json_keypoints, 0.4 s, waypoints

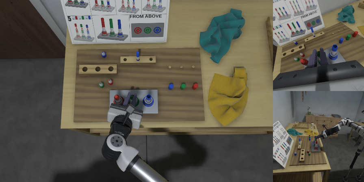R 751 -153 138, 79 -24 -56, -28 -96 1, 11. Base. Camera 573 -183 1001, 23 1 -97, -3 -100 -2
{"arm": {"points": [655.9, -124.1, 205.9, 755.2, -137.9, 138.2, 746.5, -167.4, 138.4]}, "base": [0.0, 0.0, 0.000]}

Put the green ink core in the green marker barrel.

{"arm": {"points": [656.0, -124.5, 206.3, 759.0, -125.0, 138.2, 742.7, -180.4, 138.5]}}
